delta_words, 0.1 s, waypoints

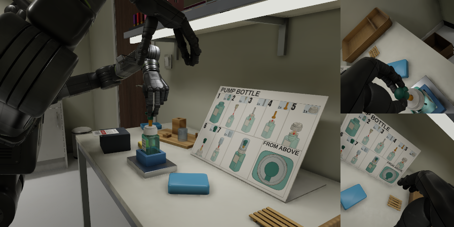R -10 -13 567, 0 100 0, 92 0 40, 96, tips 15 -12 123, 21 106 124, 4 106 125, -13 107 122, -28 104 102. L -67 152 823, -5 100 0, -36 -2 93, 15, tips 15 -30 125, 24 -61 125, 6 -60 125, -10 -43 56, -22 -42 51. Base. Camera 347, 0 19 98, 100 1 0

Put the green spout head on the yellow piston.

R right 0 tipaway 0 L down 3 tipaway 0 close 15t500490497i499504499m500507497r500500500l501500500 B500500500
